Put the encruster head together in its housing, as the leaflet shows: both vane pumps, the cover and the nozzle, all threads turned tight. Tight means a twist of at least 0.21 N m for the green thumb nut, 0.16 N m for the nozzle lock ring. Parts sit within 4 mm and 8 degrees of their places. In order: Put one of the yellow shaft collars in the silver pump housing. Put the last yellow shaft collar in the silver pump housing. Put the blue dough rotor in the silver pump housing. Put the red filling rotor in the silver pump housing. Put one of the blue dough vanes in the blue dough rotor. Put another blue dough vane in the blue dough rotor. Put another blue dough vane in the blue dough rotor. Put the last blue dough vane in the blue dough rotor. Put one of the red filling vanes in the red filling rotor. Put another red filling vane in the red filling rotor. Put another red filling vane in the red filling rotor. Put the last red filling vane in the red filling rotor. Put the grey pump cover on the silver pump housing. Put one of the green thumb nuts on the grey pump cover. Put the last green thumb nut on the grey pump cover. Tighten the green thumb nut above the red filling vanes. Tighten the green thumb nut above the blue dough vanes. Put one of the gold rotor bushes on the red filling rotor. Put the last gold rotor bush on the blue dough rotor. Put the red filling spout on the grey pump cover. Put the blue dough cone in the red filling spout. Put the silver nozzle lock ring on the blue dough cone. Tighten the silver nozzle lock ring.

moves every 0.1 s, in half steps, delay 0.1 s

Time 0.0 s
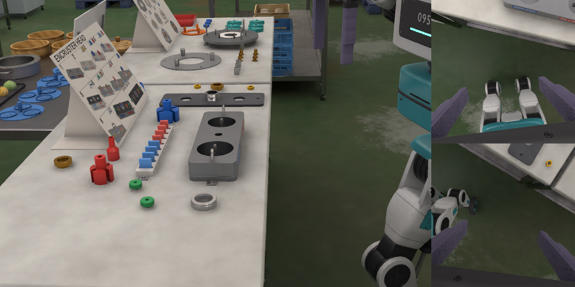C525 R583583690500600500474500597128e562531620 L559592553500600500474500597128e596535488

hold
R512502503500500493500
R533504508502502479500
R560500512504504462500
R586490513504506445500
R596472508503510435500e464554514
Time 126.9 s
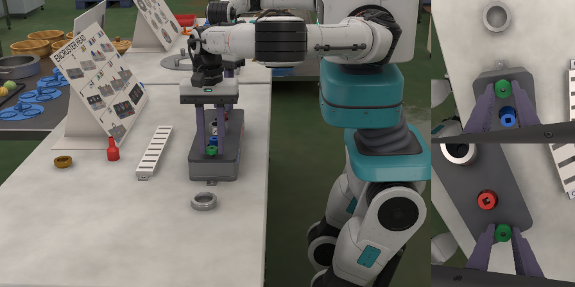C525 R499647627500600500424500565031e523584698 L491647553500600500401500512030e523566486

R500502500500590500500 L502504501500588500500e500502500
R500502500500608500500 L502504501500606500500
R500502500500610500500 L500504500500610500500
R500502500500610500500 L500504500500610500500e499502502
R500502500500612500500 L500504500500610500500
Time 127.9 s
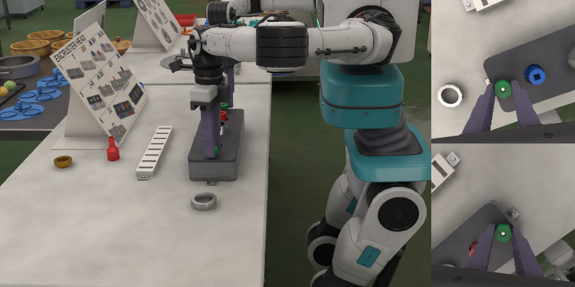C525 R498647627500600500587500549031e523586698 L491647552500600500542500591030e524567486

R499502502500612500500 L499504502499610502500
R499502502500612500500 L501504503500612500500
R499502502500612500500 L501504503500612500500e499502502
R499502502500610500500 L501504503500610500500
R499502502500610500500 L501504503500610500500
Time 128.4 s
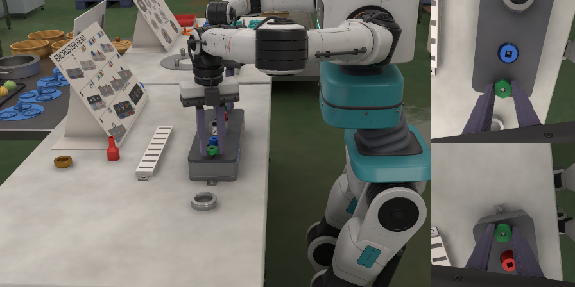C525 R498647627500600500590500457031e523586698 L491647552500600500598500519030e524569486

R499502502500612500500 L501504503500610500500
R499502502500612500500 L501504503500610500500e498498503
R499502502500612500500 L501504503500610500500
R500502500500612500500 L501504503500610500500
R500502500500610500500 L502504504500612500500
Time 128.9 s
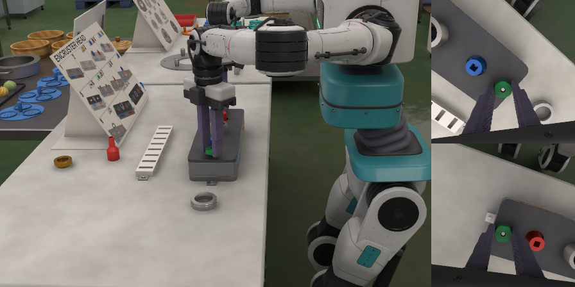C525 R498647627500600500496500400031e523587698 L490648552500600500558500419030e523569486

R500502500500610500500e500500500 L502504504500612500500e498500503
R500502500500612500500 L502504504500610500500
R500502500500612500500 L502504504498610499500
R500502500500610500500 L503504502498610499500
R500502500500602500510 L502504501500602500511e500502500
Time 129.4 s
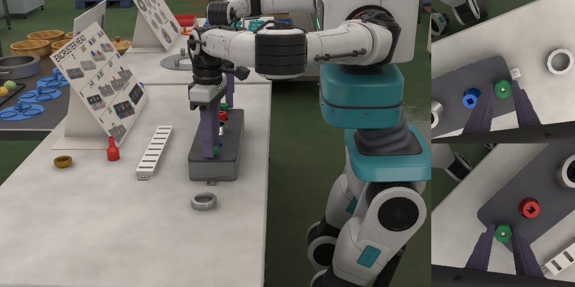C525 R498648627500600500416500445031e523588698 L490648552500600500469500405030e523570486

R500502500500564500500 L502504501500564500500
R500502500500524500500 L502504501500524500500
hold
R500500500500492500500 L500500500500492500500
R500498500500450500500 L500498500500450500500
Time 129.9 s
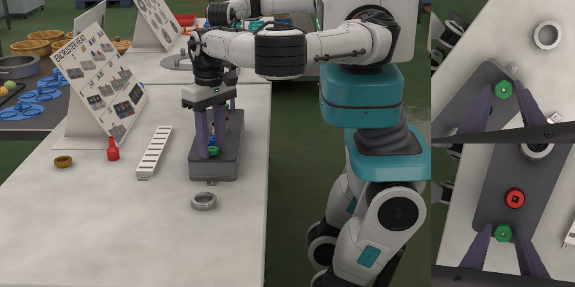C525 R498648627500600500400500492041e523589697 L491648553500600500428500431041e523571485

R500498500500408500500 L501496498500408500500
R500498500500388500500 L501498498500388500500e501496498
R500500500500386500500 L500500500500386500500
R498500499500386500500 L499500502500386500500e500494500
R498500499500384500500 L500500500500384500500
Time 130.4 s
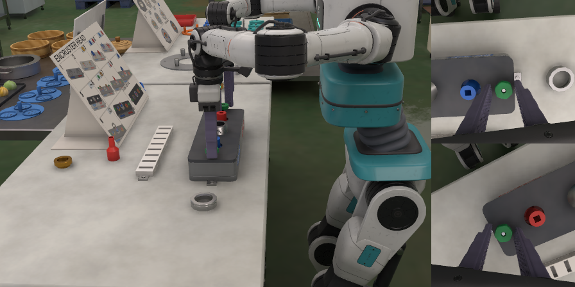C525 R498648627500600500444500417041e523588698 L491648552500600500509500400041e523570485

R500500500500384500500 L500500500500384500500e500496500
R500500500500386500500 L500500500500386500500
R500500500500386500500 L500500500500386500500e501490503
R500500500500386500500 L500500500500384500500
R500500500500386500500 L500500500502384501500
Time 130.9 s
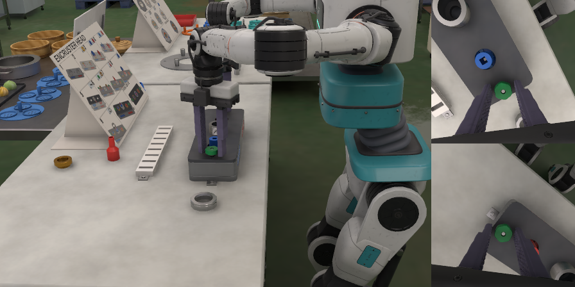C525 R498648627500600500539500408041e523587697 L491648552500600500588500452041e523569486

R500500500498386499500 L500500500502386501500
R500500500498386499500 L500500500501386498500e499494502
R500500500500386500500 L500500500501384498500
R500500500500384500500 L500500500500384500500
R501500498500384500500 L501502498500386500500e501492503
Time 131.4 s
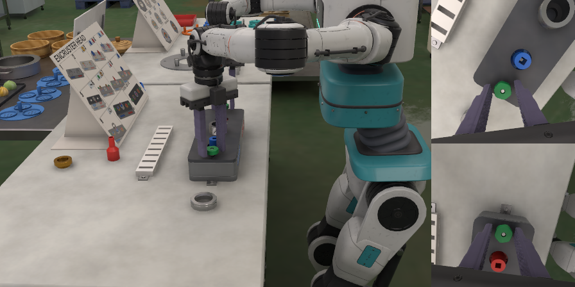C525 R498648627500600500600500502041e523586698 L491648553500600500576500565041e523568486

R500500500500386500500 L500500500500386500500
R500500500500386500500e501490503 L499498502500384500500
R500500500500386500500 L500500500501384498500
R500500500500386500500 L500500500502386501500
R500500500500386500500 L500500500502386501500
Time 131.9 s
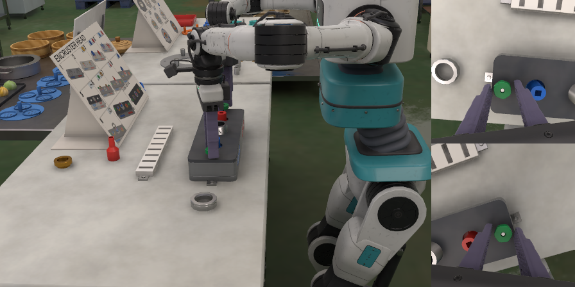C525 R498648627500600500544500590041e523584698 L491648552500600500476500597041e523567486

R499500502500386500500 L500500500500386500500e500496500
R500500500500384500500 L500502500501384498500
R500500500500392500481 L500500500500392500481e501490503
R500500500500434500500 L500500500500434500500
R500500500500478500500 L500498500502478501500
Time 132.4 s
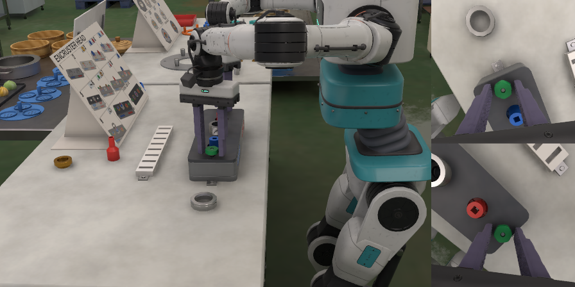C525 R498648627500600500447500585041e523584698 L491648552500600500405500531041e523566486

L500500500
L500500500500500500500
hold
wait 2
R500500500500548500500 L500500500500550500500
R500500500500596500500 L500500500500598500500
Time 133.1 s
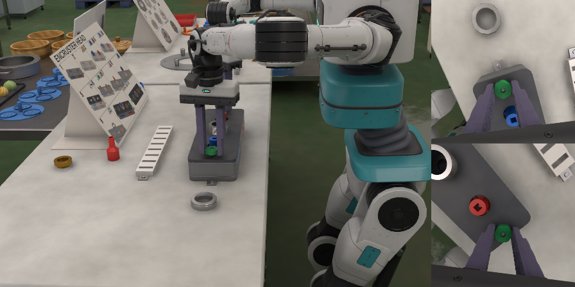C525 R498648627500600500443500582031e523584698 L491648552500600500404500527031e523566486

R500500500500614500500 L500500500500614500500e499500502
R500500500500614500500 L500500500500614500500
R500500500500614500500 L499500502499614502500
R500500500500614500500 L499500502499614502500
R500500500500614500500 L499500502500616500500e499500502
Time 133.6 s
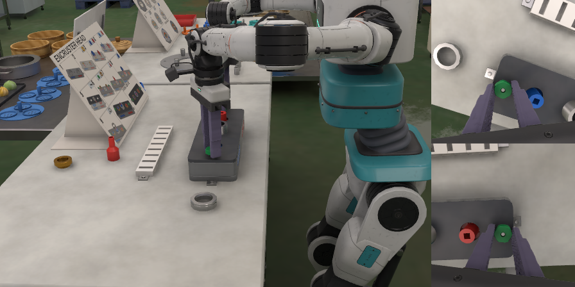C525 R498648627500600500540500592031e523585698 L491648552500600500472500596031e524567486

R500500500500616500500 L499500502500616500500
R500500500500616500500e500498500 L499500502499616502500
R500500500500614500500 L499500502500616500500
R500500500500614500500 L501500503500614500500
R500500500500614500500 L499500504499614502500e498500503
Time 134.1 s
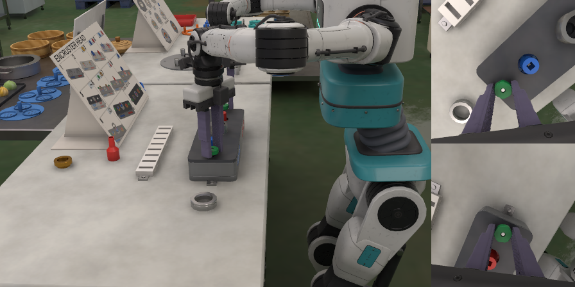C525 R498648627500600500600500507031e523585698 L491648552500600500573499569031e524568486

R500500500500616500500 L499500504499616502500
R500500500500616500500 L499500504500616500500
R498500499500614500500e500498500 L501500503500616500500e499500502
R498500499500614500500 L501500503500616500500
R500500500500614500500 L502500504500616500500
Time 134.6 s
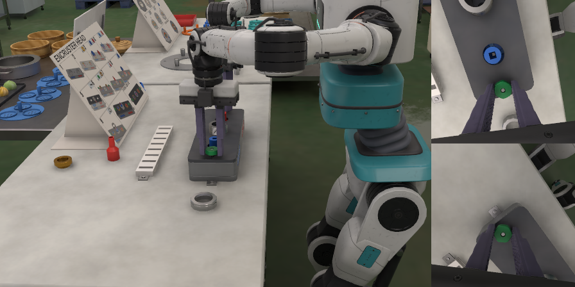C525 R499648627500600500553500415031e523587698 L491648552500600499594500467031e523569486

R499500502500616500500 L502500504501614498500
R499500502500616500500 L502500504501614498500e500500500
R499500502499614502500 L502500504500616500500
R499500502499614502500 L503500502500616500500
R499500502500616500500 L503500502498616499500e499500502
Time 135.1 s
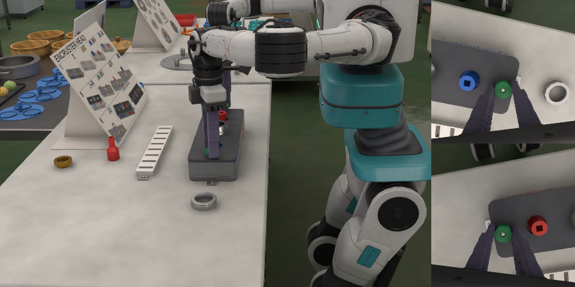C525 R499648627500600500449500414031e523588697 L491648552499600500514500401031e523570485

R499500502500616500500 L503500502498616499500
R499500502500606500510 L502500501498606499510
R499500502500566500500 L502500501500566500500
L502500501500524500500
R499500502500504500500
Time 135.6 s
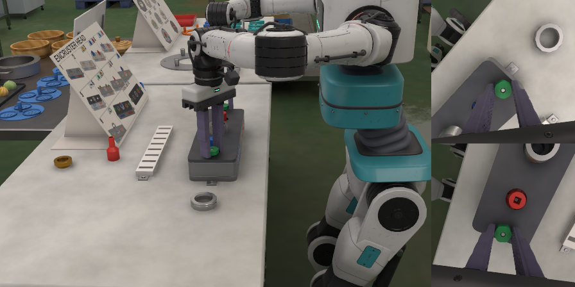C525 R498648627500600500400500490031e523590697 L491648552500600500429500430040e523571485

hold
hold
R501500498500490500500 L500500500500492500500
R501500498500450500500 L500500500500452500500e499494502
R500500500500408500500 L500500500500408500500
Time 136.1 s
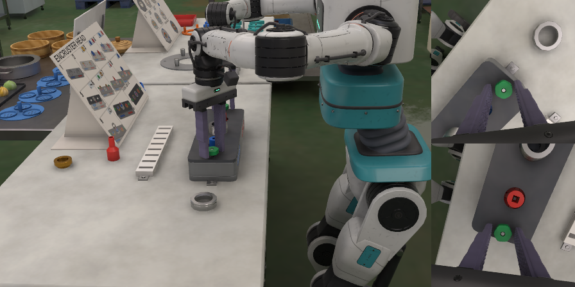C525 R498648627500600500401500490041e523590697 L491648552500600500429500430041e523571485

R500500500500390500500 L500500500500388500500
R500500500500386500500 L500500500501384498500e501496498
R500500500500384500500 L500500500500384500500
R500500500499386502500 L500500500500386500500
R500500500499386502500 L500500500500386500500e501492503
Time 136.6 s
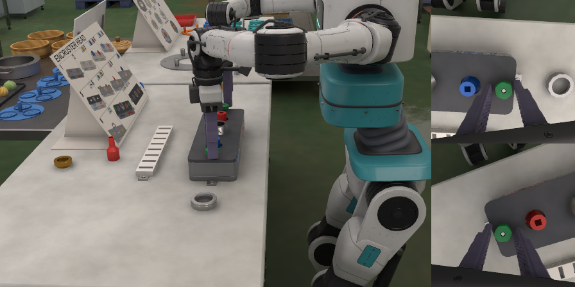C525 R498648627500600500454500411041e523588697 L491648552500600500520500402041e523570486

R500500500500386500500e498490499 L501498498500384500500
R500500500500386500500 L500498500500384500500
R500498500500384500500 L500500500500386500500
R502500501500384500500 L500502500500386500500
R500500500500386500500 L500500500500384500500
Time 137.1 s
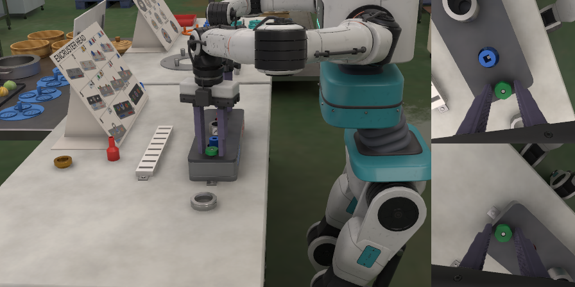C525 R498648627500600500558500418041e523586698 L491648552500600500596500473041e523569486

R500500500500386500500 L500500500502384501500e502492501
R500500500500386500500 L500500500502386501500
R500500500500386500500 L500500500500386500500
R500500500500386500500 L500500500501384498500
R500500500500386500500 L500500500501384498500e500496500
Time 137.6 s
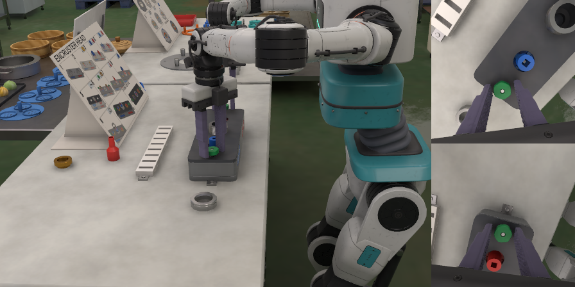C525 R498648627500600500599500513041e523586698 L491648552500600500568500573041e523568486

R500500500501386498500 L500500500500386500500
R500500500500384500500 L500500500500386500500e501490503
R500500500500384500500 L500500500500386500500
R500500500500386500500 L500500500500384500500
R500500500500386500500 L500500500502384501500e501498498
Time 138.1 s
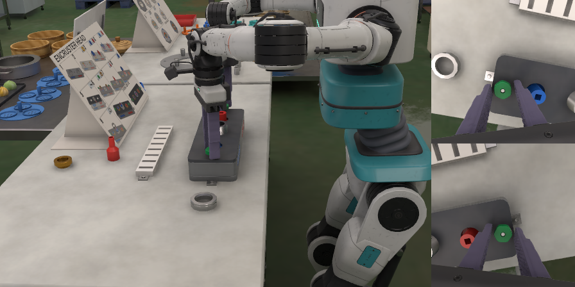C525 R498648627500600500534500594041e523585698 L491648552500600500467500594041e523567486

R500500500500386500500 L500500500502386501500
R500500500502394501481 L500500500502394501481e502492501
R500500500502434501500 L500500500500434500500
R500500500500476500500 L500498500500476500500
hold
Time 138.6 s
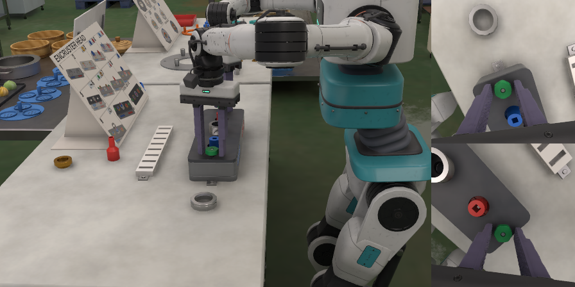C525 R498648627500600500447500585041e523584698 L491648552499600500405500531041e523566486

L500500500
hold
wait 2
R500500500500548500500 L500500500500550500500
R500500500500598500500 L500500500500598500500
R500500500500614500500e500498500 L500500500500614500500e500504500
